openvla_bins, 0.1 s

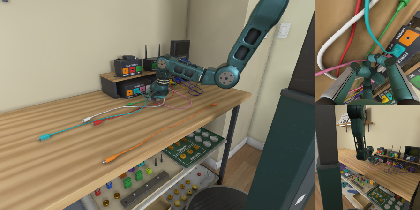R -29 -37 940, -37 38 85, -35 -90 25, 16, tips 0 29 106, 9 5 151, -7 4 149. Base. Camera 370, 1 -91 -42

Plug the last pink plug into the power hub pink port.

128 128 128 128 128 128 1 128 128 128 128 128 128 129 128 128 128 128 128
